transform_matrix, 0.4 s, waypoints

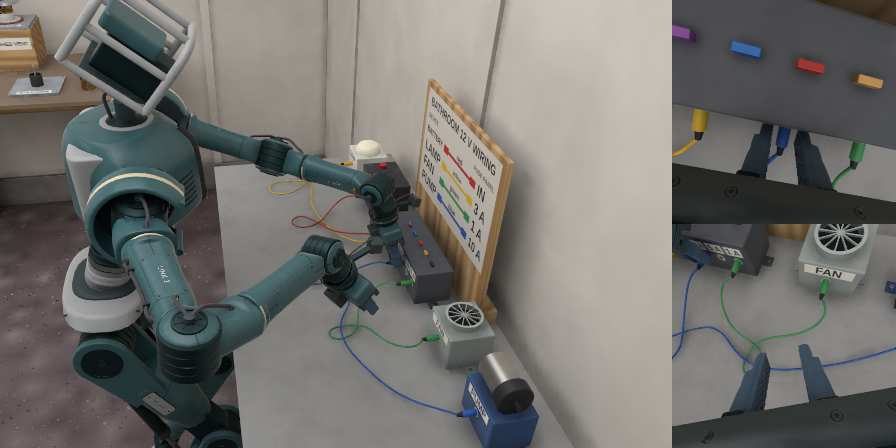R 454 -277 155, 48 27 -84, 49 -87 0, 32. L 603 -21 55, 27 -3 -96, 0 -100 3, 24. Base. Camera 179 -1159 957, 19 81 -56, 98 -21 3
right matrix: 0.728 0.493 0.476 0.454 0.413 -0.870 0.270 -0.277 0.547 -0.001 -0.837 0.155; gripper: 0.032
left matrix: 0.964 0.000 0.265 0.603 0.007 -1.000 -0.027 -0.021 0.265 0.028 -0.964 0.055; gripper: 0.024
base: 0.000 0.000 0.000

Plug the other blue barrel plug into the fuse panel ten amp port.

left matrix: 0.964 0.000 0.266 0.593 0.007 -1.000 -0.026 -0.021 0.265 0.027 -0.964 0.078; gripper: 0.032
